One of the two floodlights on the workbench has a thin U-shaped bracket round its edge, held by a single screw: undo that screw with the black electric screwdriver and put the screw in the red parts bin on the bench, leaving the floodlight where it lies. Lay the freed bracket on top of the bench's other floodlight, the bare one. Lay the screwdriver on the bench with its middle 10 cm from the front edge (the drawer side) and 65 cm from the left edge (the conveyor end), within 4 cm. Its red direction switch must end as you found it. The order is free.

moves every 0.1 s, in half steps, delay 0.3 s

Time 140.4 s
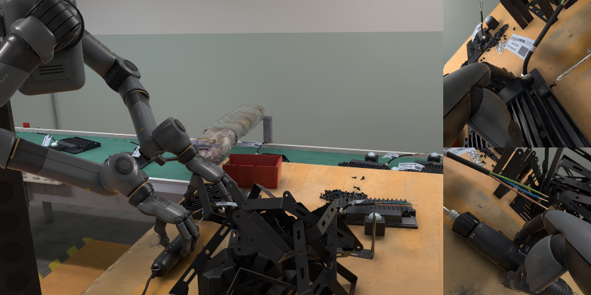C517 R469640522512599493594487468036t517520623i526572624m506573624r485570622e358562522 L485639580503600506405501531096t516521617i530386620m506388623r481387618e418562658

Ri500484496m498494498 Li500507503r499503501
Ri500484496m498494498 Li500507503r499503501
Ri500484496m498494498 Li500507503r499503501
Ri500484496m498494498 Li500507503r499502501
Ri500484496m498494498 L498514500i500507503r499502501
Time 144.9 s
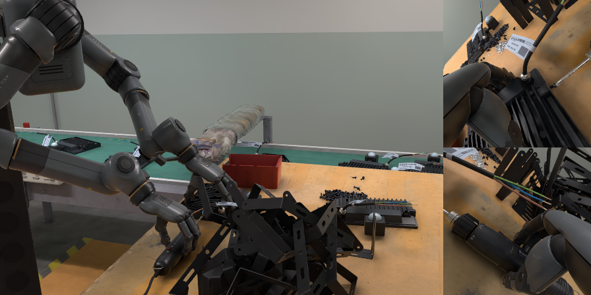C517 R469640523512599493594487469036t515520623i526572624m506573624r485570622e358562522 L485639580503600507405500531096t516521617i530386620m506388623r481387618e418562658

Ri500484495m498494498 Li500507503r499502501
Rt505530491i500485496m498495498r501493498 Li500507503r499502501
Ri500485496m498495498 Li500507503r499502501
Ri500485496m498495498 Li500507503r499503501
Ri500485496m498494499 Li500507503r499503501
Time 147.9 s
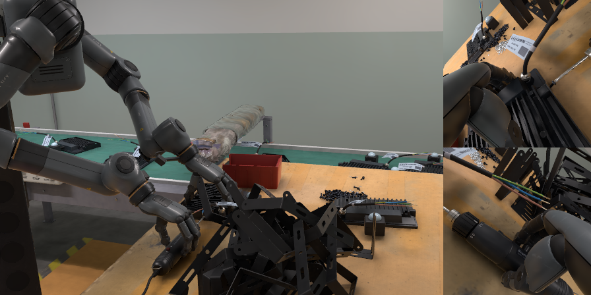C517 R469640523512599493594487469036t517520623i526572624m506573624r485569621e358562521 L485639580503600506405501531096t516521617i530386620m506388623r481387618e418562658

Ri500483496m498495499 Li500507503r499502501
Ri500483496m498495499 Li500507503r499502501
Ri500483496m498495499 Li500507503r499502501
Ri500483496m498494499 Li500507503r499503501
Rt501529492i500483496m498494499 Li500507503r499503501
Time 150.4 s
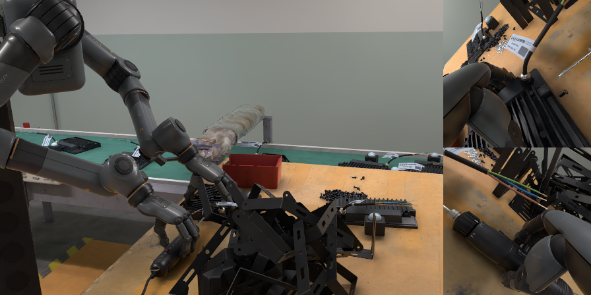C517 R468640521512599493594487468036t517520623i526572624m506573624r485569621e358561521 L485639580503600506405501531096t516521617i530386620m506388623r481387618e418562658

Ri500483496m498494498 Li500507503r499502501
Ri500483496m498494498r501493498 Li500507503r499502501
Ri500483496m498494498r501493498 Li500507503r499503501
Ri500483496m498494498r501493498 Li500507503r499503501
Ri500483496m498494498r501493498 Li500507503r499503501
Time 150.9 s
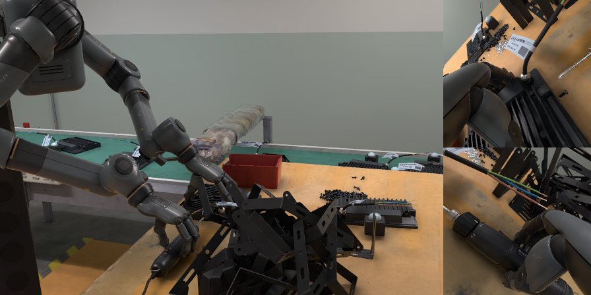C517 R468640521512599493594487468036t516521623i526572624m506573624r485570621e358561521 L485639580503600506405500531096t516521617i530386620m506388623r481387618e418562658

Ri500484496m498494499r501493498 Li500507503r499502501
Ri500484496m498494499r501493498 Li500507503r499502501
Ri500483496m498494498r501493498 Li500507503r499502501
Ri500483496m498494498r501493498 Li500507503r499503501
Ri500483496m498494498r501493498 Li500507503r499503501
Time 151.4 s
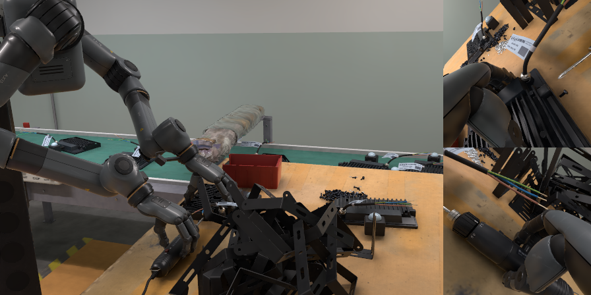C517 R468640521512599493594487468036t516521623i526573624m506573624r485570621e358561521 L485639580503600506405500531096t516521617i530386620m506388623r481387618e418562658

Ri500484496m498494498r501493498 Li500507503r499503501
Ri500484496m498494498r501493498 Li500507503r499502501
Ri500483496m498494498r501493498 Li500507503r499502501
Ri500483496m498494499r501493498 Li500507503r499502501
Ri500483496m498494499r501493498 Li500507503r499503501
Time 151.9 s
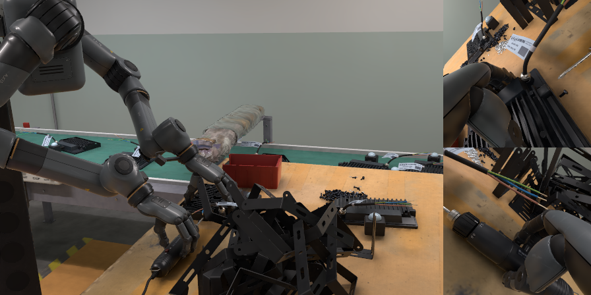C517 R468640521512599493594487468036t516521623i526572624m506573624r485570621e358561521 L485639580503600506405500531096t516521617i530386620m506388623r481387618e418562658

Ri500484496m498494498r501493498 Li500507503r499503501
R500496498i500483496m498494498r501493498 L498512500i500507503r499503501
R500490496i500483496m498494498r501493498 L498508502i500507503r499502501
R498488498500490498500i500484496m498494498 L500506508i500507503r499502501
R494488506500480498500i500484496m498494498 L504506516i500507503r499502501
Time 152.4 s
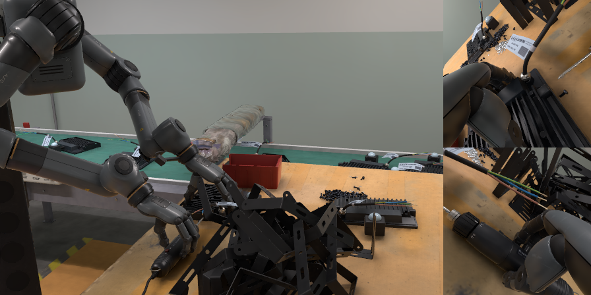C517 R468640521512599493594487468036t516521623i526572624m506573624r485570621e358561521 L485639580503600507405500531096t516521617i530386620m506388623r481387618e418562658

R490490514502472500500i500484496m498494499 L508506524i500507503r499503501
R490492518504468500500t503529492i500484496m498494499 L510508532i500507503r499503501
R490492520502466500500i500484496m498494499 L514508526t498492502i500507503r499502501
R492492522502466500500i500484496m498494498 L522508518e506492498
R492496524502466500500i500484496m498494498 L526508508e508490486
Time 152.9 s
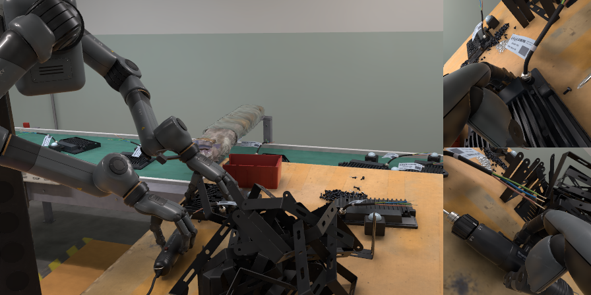C517 R466638522513599496598486484036t515521623i526572624m506573624r485570621e357556516 L486639583502600506405500532096t519521618i530386620m506389624r481388618e418562660

R494500528502466500500i500484496m498494498 L528508500e508494480
R494500530502466500500t503529491i500484496m498494498 L528508496i500508503m500503500r499503501e506496476
R494500530500466500500i500484496m498494498 L528506494
R494500530500468500500i500484496m498495498 L522506496
R498502530500472500500i500484496m498495498 Lt498492503i500507503r499503501
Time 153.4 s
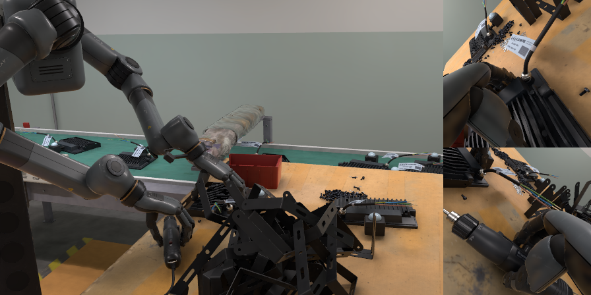C517 R464637529514599502598486515036t515520623i526572624m506573624r485569621e361548504 L491639584502600506405500531096t518521618i530386620m506389624r481388618e419560660

R500502522500480500500i500484496m498494499 Li500507503r499503501
R500506508t503529492i500484496m498494499 L504506502i500507503r499502501
R500508502i500484496m498494499 Li500506503r499502501
R500508500t503527492i500484496m499494498r501494499
R502508500t501514497i500492498m499497499r500497500
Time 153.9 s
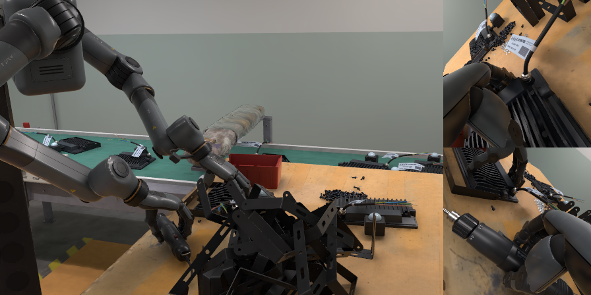C517 R463638536513599505591486538036t515521623i526572624m506573624r485569621e368543496 L494639583502600507405500531096t518522617i530387620m506389623r482388618e420559656

Rt499500500i500501500m500501500r500501500
Rt500499500
Rt500499500i500502500m500502500r500502500 Li500507503r499502501
Rt500499500i500501500m500501500r500503500 L502508502i500507503r499502501
Rt500498500i500502500m500502500r500504500 Li500507503r499502501
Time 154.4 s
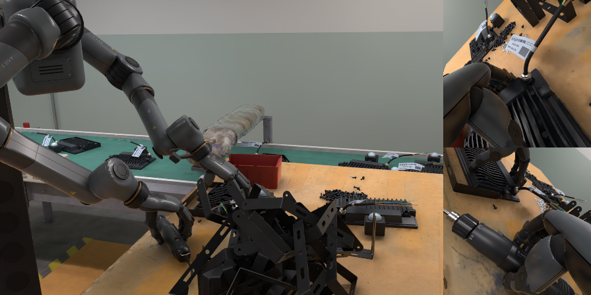C517 R463639536513599505591486538039t515519623i526574625m506574624r485570621e369545496 L494639583502600506405500531096t517522617i530387620m506389623r482388618e420559656

Rt501491500i501508500m500508500r499511500 Li500507503r499502501
Rt501487500i501512500m500512500r499512500 Li500507503r499503501
Rt502487500i501509500m500511500 Li500507503r499503501
Rt502488500i500502500m500503500 Li500507503r499503501
Rm500497500 Li500507503r499502501
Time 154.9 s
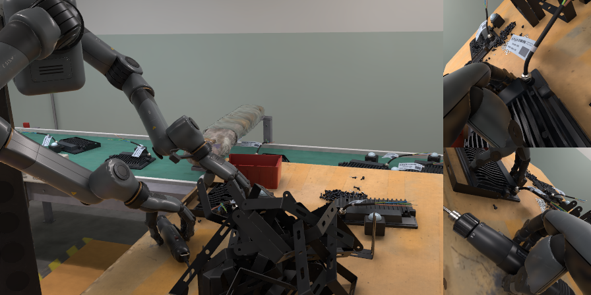C517 R463640537513599505591486538050t516515623i527581625m506582624r485578621e369545496 L494639583503600506405501530096t517522617i530387620m506389623r482388619e420559656

Lt499491503i500507503r499502501
Li500507503r499502501
Rt500496500 Li500507503r499503501
Rt500497500 Li500507503r499503501
Li500507503r499503501
Rt500498500 Li500507503r499503501
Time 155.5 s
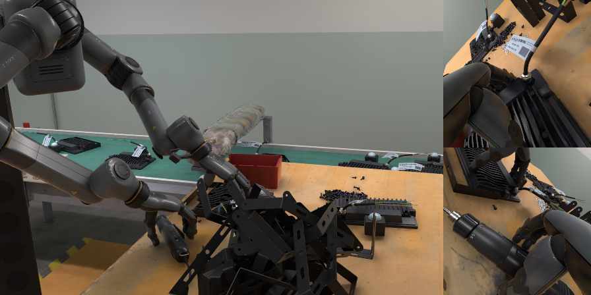C517 R463639537513599505591486538063t517506623i527585625m506586624r484585621e369544496 L494639583503600506405501531096t517522617i530387620m506389623r482389619e420559656

Rt500499500 Li500507503r499503501
Re508496494 Li500507503r499503501
Rt500499500 Li500507503r499503501
Rt500499500e508496492 Li500507503r499503501
Rt499500500 Li500507503r499502501
Re506498496 Li500507503r499502501
Rt500501500 Li500507503r499503501
Rt500501500e506500498 Li500507503r499503501
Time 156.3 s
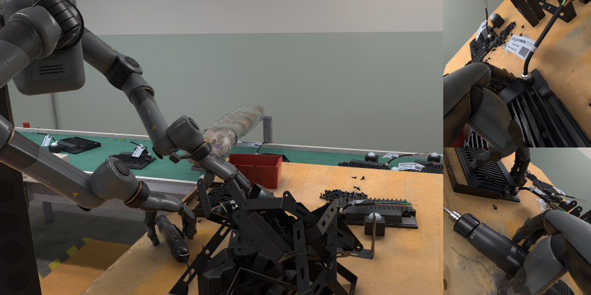C517 R463639537513599505591486538063t517506623i527585625m506586624r484585621e372543493 L494639583503600506405501531096t517522617i530387620m506389623r482389619e420559656

Li500507503r499503501
Rt500501500e504500498 Li500507503r499503501
Li500507503r499503501
R502506498e502502500 Li500507503r499503501
Rt499501501e502502500 Li500507503r499503501
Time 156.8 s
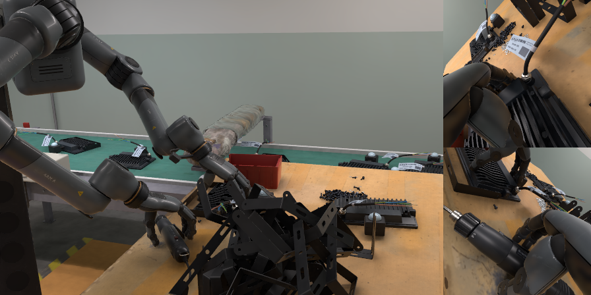C517 R463639537513599505591486538062t517507623i527585625m506586624r484585621e375541491 L494639583503600506405501531096t517522617i530387620m506389623r482389619e420559656

Re502502500 Li500507503r498503501
Rt499501501e508498496 Li500507503r498502501
R502508500500500500500e526490486 Li500507503r498502501
Re548478476 Li500507503r498503501
Rt498499499e568472474 Li500507503r499503501
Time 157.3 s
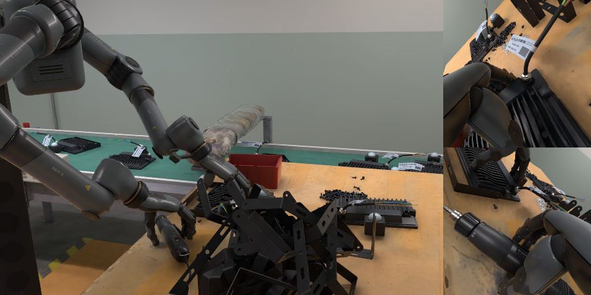C517 R463639536513599505591486538060t517509624i527585625m506586624r484585621e379538488 L494639583503600506405501531096t517522617i530387620m506389623r482389619e420559656

Re578468476 Li500507503r499503501
R504506500e582466480 Li500507503r498503501
Rt498499500e582470488 Li500507503r498503501
Re580472494 Li500507503r498503501
Re578476500 Li500507503r498503501
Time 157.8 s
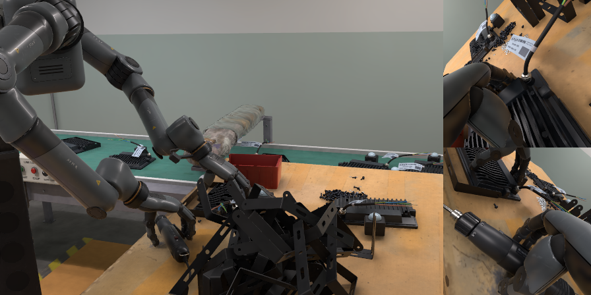C517 R462639536512599505591487538059t517509624i527585625m506586624r484585621e393530482 L494639583502600506405500531096t517521618i530387620m506389623r482388619e420559656

Re572478504 Li500507503r498503501
R502502496e560480506 Lt500493502i500505502r499502501
R504484496e546470506 L502506502t500498501i500502501m500501500r500501500
R504464496 L502502502t500501500i500499500m500499500r500499500
R502452498t501500500 Lt500502499i500499499m500499499r500499499
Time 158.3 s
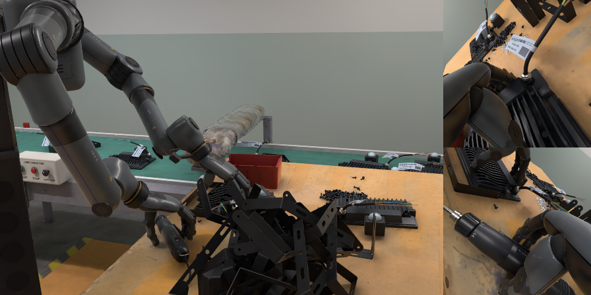C517 R463639537512599506591486538061t516508624i527585625m506586624r484585621e414522481 L494639583502600506405500531096t517521618i530387620m506389623r482388619e420559656

R500450500e546436516 L502498502t500502498i500498498m500498498r500497499
R500452502e554436524 L502472502t500502499i500497498m500497498r500497498e512482514
R500456502e554440530 L502444502t500506498i501493495m500493496r499494496e528460528
R500472500 L500432502t499509494i501488491m500489493r499494495e530456532
L498434500t499509492i501488490m500490492r499491493e520466526
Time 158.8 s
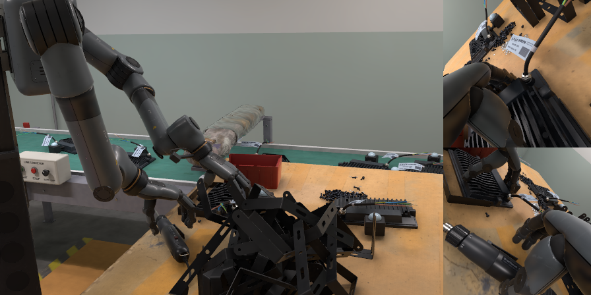C517 R463630536513599506591486538061t516508624i527585625m506586624r484585621e426508484 L495639583502600506405500531096t518524616i530386620m506388622r481387618e420559656

L498458500t499506494i501496495m500492494r499493494
Lt500501498i500497497r499494496
Li500499499
L502500500m500500499r500499499
R500500502
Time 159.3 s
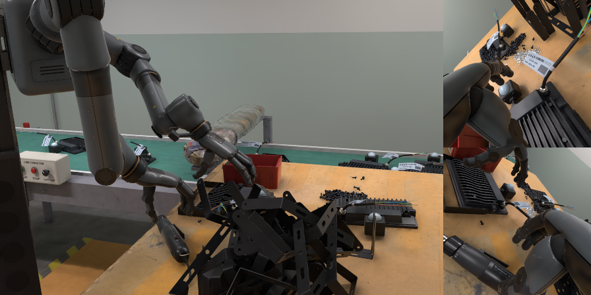C517 R463624536513599506591486538061t516508624i527585625m506586624r484585621e434500488 L495624584502600506405500531096t517533610i531376612m506377614r480378611e425551663

hold
hold
hold
L500502502
hold
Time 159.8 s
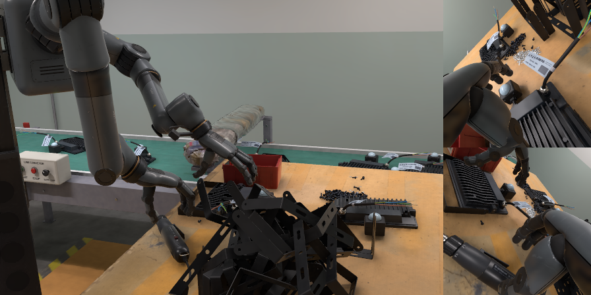C517 R463624536513599506591486538061t516508624i527585625m506586624r484585621e434500488 L495623584502600506405500531096t517533610i531375611m506374612r480374608e426550663

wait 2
Rt505503501i500503500
Rt531519499i501515498m500511502r500505500
Rt552542487i504539487m500528501r498520499
Rt550563469i505548477m500549490r496541490
Rt519572456i504539476m500549481r496545483
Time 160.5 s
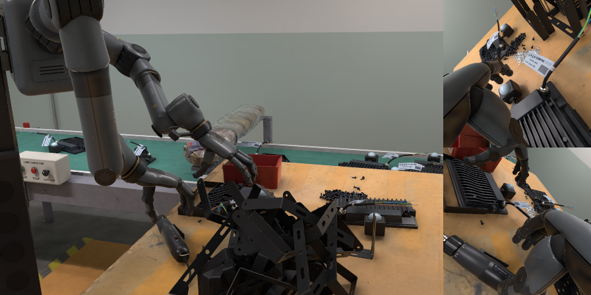C517 R463624536513599506591486538061t517509624i527586625m506586624r484585621e434500488 L495624584502600506405500531096t517533610i531375611m506374612r480374608e426551663

Rt489558461i502519485m500537478r496536479
Rt481533478i501507493r498515489
Rt491510493i500498502m500506495
Rt497494506i497477518m500481513r501491507
Rt494480512i494446529m500433520r505453518
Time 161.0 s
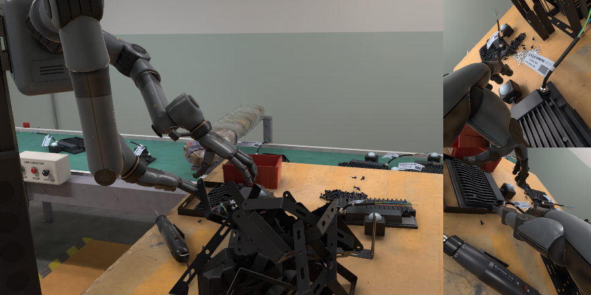C517 R463624536513599506591486538041t577581588i533638602m506640613r480630610e434500488 L495624584502600506405500531096t517533610i531375611m506374612r480374608e426551663

Rt483467512i492423522m500402489r508413497
Rt471457504i493430507m500420459r507415460
Rt469461495i496457497m500460453r503450452
Rt479477495
Rt490489495i500497498m500498491r500498491
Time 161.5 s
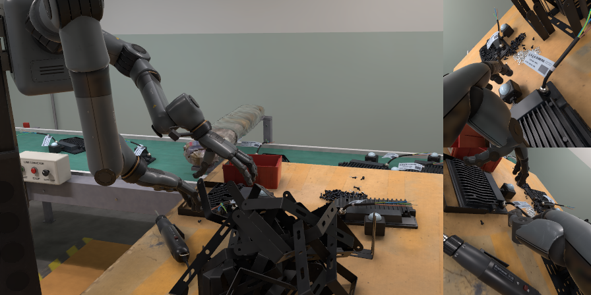C517 R463624536513599506591486538000t555584586i528592627m506584623r484590619e434500488 L495624584502600506405500531096t517533610i531375611m506374612r480374608e426551663

Rt491496493r500500494
Rt491494494 Lt500499500i500501501m500501501
Rt492495494 Lt500496504i499505505m500520505r501509504
Rt492495495 Lt500490508i499512510m500556498r504544507
Rt492495495 Lt500484511i498514510m500571478r507576484
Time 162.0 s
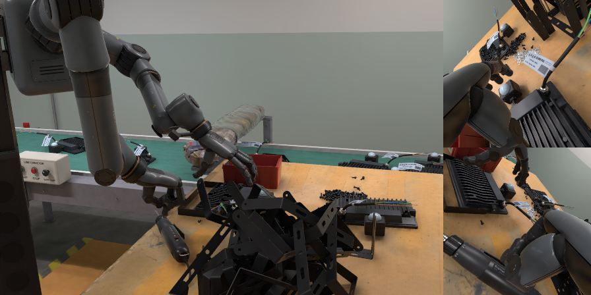C517 R463624536513599506591486538000t535549587i523537619m506544575r487539571e434500488 L495624584502600506405500531096t517533610i531375611m506374612r480374608e426551663

Rt492495494i501516508 Lt500486507i498516508m500557463r506571461
Rt493494495 Lt500490504m500528466r503540454
Rt493494494
Rt493493495i501515507 Lm500503492
Rt493493494 Lr500500496
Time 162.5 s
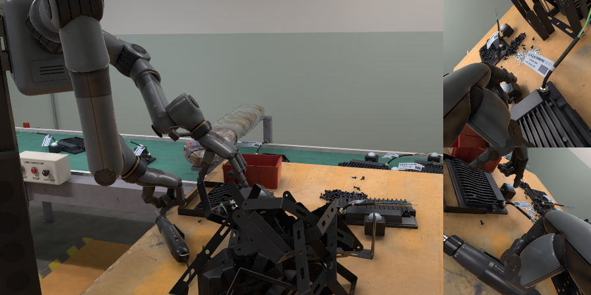C517 R463624536513599506591486538000t535548587i522533616m506544575r487540567e434500488 L495624584502600506405500531083t517517620i530390622m506447594r486448596e426551663

Rt494493495i502519508
Rt494492495i501515507 Lr500500499
Ri502520509
Rt496498497i501508503
Rt498500498
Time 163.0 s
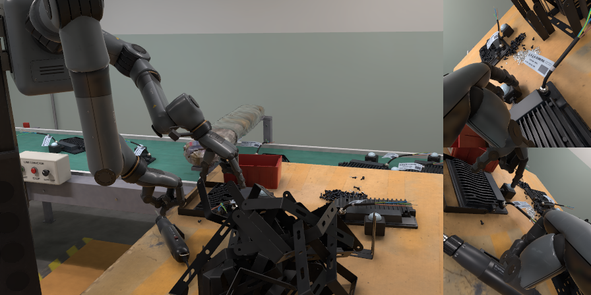C517 R463624536513599506591486538000t535546586i522532616m506544575r487540567e434500488 L495624584502600506405500531071t517513622i529395623m506456575r487460567e426551663

Rt498501498i500502501
Rt497501498i500502501
hold
Rt498501499i500498500
Rt499502499
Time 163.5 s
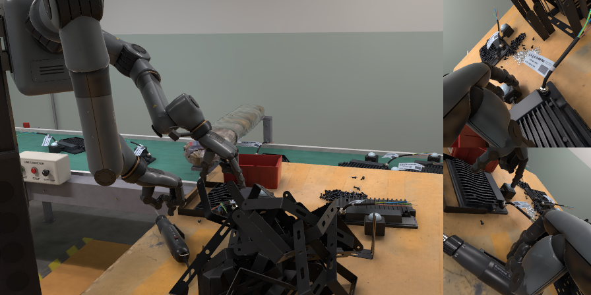C517 R463624536513599506591486538000t528541582i524551625m506544575r487540567e434500488 L495624584502600506405500531071t517513622i529395623m506456575r487460567e426551663

Ri500496499
Ri500496499
Rt499501499
Ri500498499
Rt499501500
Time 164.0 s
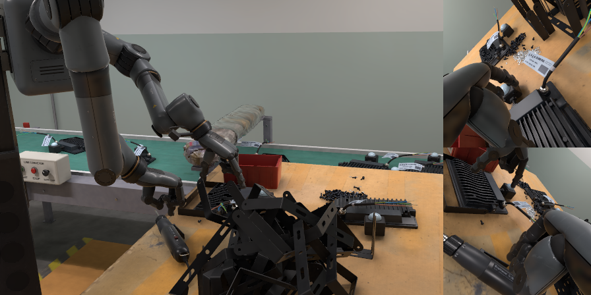C517 R463624536513599506591486538000t525543581i524551625m506544575r487540567e434500488 L495624584502600506405500531071t517513622i529395623m506456575r487460567e426551663

hold
Ri500499500
Ri500500501
hold
hold
hold
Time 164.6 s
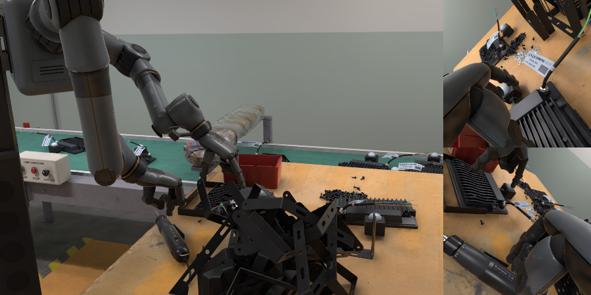C517 R463624536513599506591486538000t523544581i523547624m506544575r487540567e434500488 L495624584502600506405500531071t517513622i529395623m506456575r487460567e426551663

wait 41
R506498482502508492500 L484498482498504500500t500490502i499509502
R510498466504518484500 L466496464496510502500t500485502i499514502
R510498460504522482500 L460496456496514502500t500483497i499516498
R512498458504522482500 L460496456496512502500t500487493i499512494
R512498460504522482500 L460496456496512502500t500488486i499511488e500500490
R512500462504520484500 L462498460496512502500t500489487i499511486e502498488
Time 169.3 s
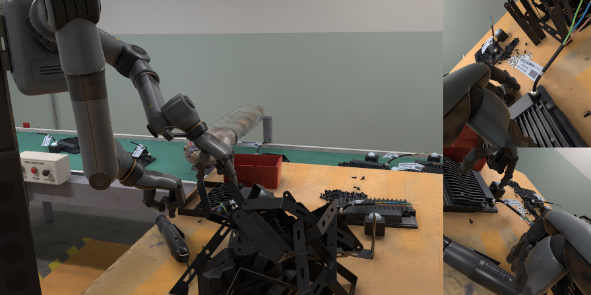C517 R465624532520598506593479530000t523544581i524548624m506544575r487540567e433501487 L491623579501600504406500535054t517502624i528406625m506456575r487460567e425551662

R508500476502512490500 L466502464496512502500t500489491i499510490
L470508466496510502500t500490496i499510495
R500500500500502498500 L480522478498508502500t500490499i499510499
L492538490t500495500i500502500
L498550498t501495499i500504498m500500498r500500498
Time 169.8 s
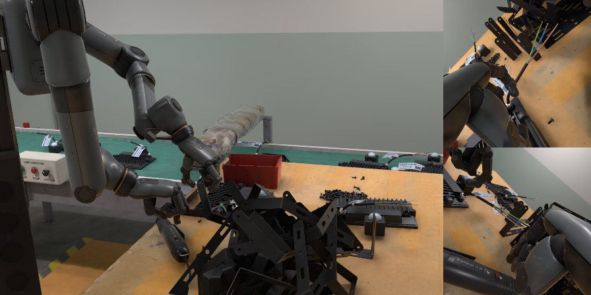C517 R468623523533594505593466515000t523544581i524548624m506544575r487540567e427505484 L481623567500600501411500546025t517482608i527425609m506456575r487460567e425552660

R500498502 L502550502t500502500i500504500m500500501r500500501
L502532502t500501500m500500501r500500501
Lt500499500i500503501r500500501
L500502502t500497500i500502500
Lt500496500i500501500
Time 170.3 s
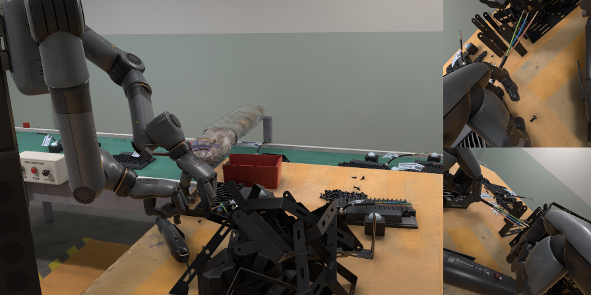C517 R468623523534594505593466514000t523544581i524548624m506544575r487540567e426506484 L479634565499600500412499548013t518475607i526434608m506456574r487460566e422557655

Lt500497499i500504499m500500499r500500499
Lt500491497i499509496m500500497r500500497
R498510498 L500510500t500501500i500500501m500499500r500501500
R496528494 L500530500t500497500i500502500m500500499r500500499
R494536494 L498538498t500503502i501495503m500500502r500500502
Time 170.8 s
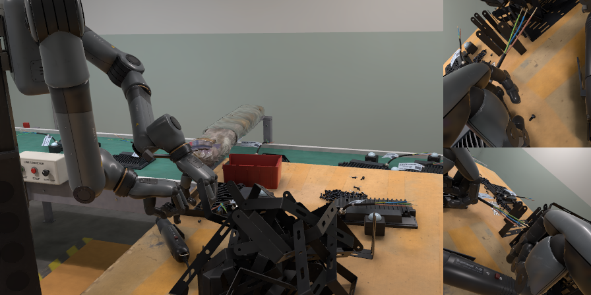C517 R468623523534594505593466514000t523544581i524548624m506544575r487540567e426506484 L479635565499600500412499548007t518471607i525438608m506456575r487460566e421557655

R496530496 L498534496i500497501
R498522498 L500526500r500500501
R500516502 L500520500e484518492
R500512502 L500514502e484518494
Le492508498
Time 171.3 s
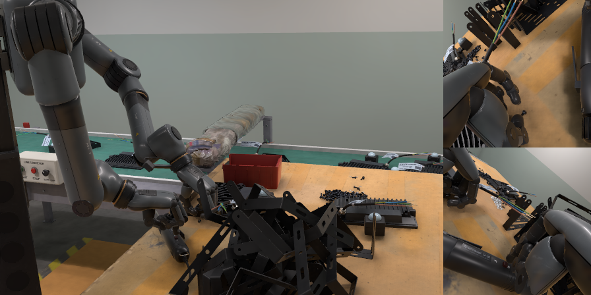C517 R467630522534594505593466514000t523544581i524548624m506544575r487540567e421513482 L479642565499600500412499548007t518470608i525438609m506456575r487460567e419560651

hold
hold
Ri500499500
R498506500
R498508500 L500502500
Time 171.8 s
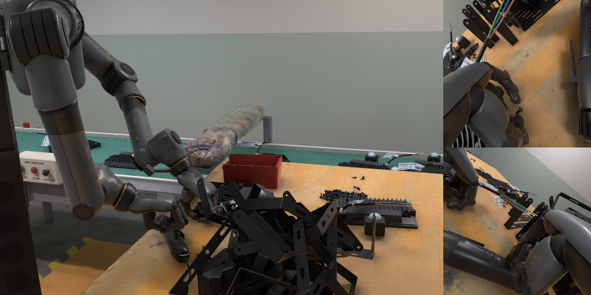C517 R467631522535594505593465514000t523544581i524547624m506544575r487540567e419515481 L479645565499600500412499548007t518471608i525437609m506456575r487460567e416563650

R498510500 L502504498
R498510500 L502504498
R496510504 L502504498
R496510506i500499500 L502504498
R496510508
R496510506
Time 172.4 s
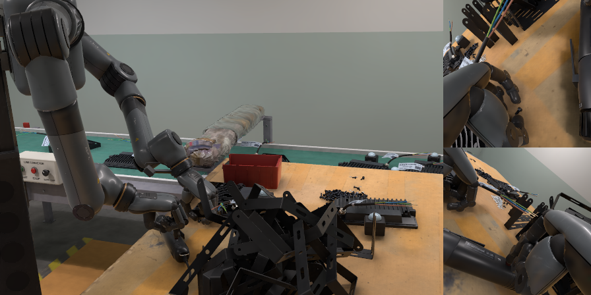C517 R467631522535594505593465514000t523544581i523547624m506544575r487540567e419516481 L479645565499600500412499548008t518471608i525437609m506456575r487460567e416563649

R496510506
R496500506
R496482504 Lr500499501
R500464502i500498499 L500502502498500500500
R502454500i500499500e546446514 L500502502
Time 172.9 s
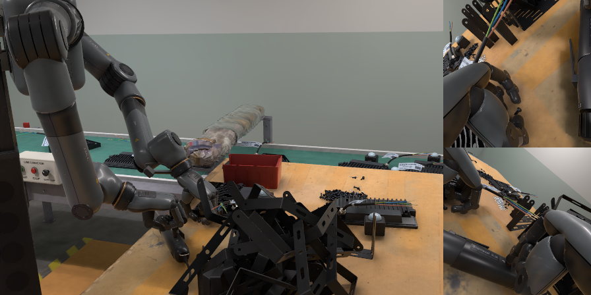C517 R467631524535594505593465514000t523544581i523547624m506544575r487540567e418516481 L479646565500600500412500548008t518471608i525437609m506456575r487460566e416563649

R500464500e544458516
R502482500
hold
Lt499500500
hold
